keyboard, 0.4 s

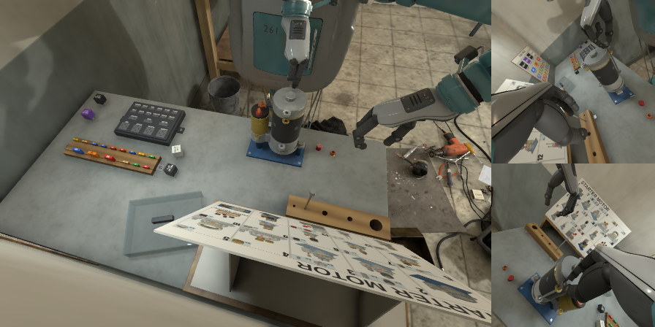R 109 415 496, 0 100 -1, -13 -1 -99, 0, tips 15 36 124, 17 58 125, 6 44 64. L 252 407 297, 0 100 0, 100 0 -2, 36, tips 15 -21 124, 24 -72 125, 6 -72 125. Base. Camera 668, -3 85 52, 100 4 0

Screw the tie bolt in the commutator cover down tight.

R> q23 z3 thumb -2 -11 3 index -1 11 3 middle 0 0 1
